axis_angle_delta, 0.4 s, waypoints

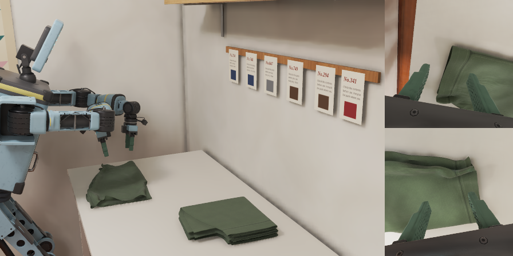R 419 95 888, 13 -10 -99, 9 99 -9, 61. L 554 158 880, -15 -9 -99, 6 -100 8, 61. Base. Camera 90 -2077 1589, 33 91 -26, 94 -35 -3

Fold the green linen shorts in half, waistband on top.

right position: 0.7 3.8 -3.1; rotation: -0.53 0.00 0.85 4.7
left position: -0.3 -1.6 -3.0; rotation: -0.67 0.33 -0.67 3.5
